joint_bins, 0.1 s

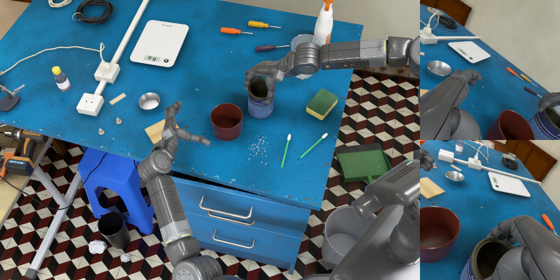R joints -54 131 49 91 -84 33 -134, 607 -252 1001, 6 28 -96, 100 1 7, 68, tips 15 5 126, 22 84 126, 4 91 125, -13 90 122, -27 86 110. L joints 70 15 -46 56 98 -50 24, 659 -33 1024, -22 -89 -41, -97 24 0, 96, tips 15 36 106, 21 -130 106, 4 -130 108, -12 -131 104, -30 -124 85. Torso joints 263. Camera 32 444 2104, 43 -35 -83, -72 -69 -7

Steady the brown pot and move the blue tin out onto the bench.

128 128 128 128 128 128 128 146 127 114 127 129 133 128 128 133 128 127 131 128 128 126 128 128 128 128 128 128 128 128 255 128 128 128 128 128 128 128 128 128 128 128 128 128 128 128 128
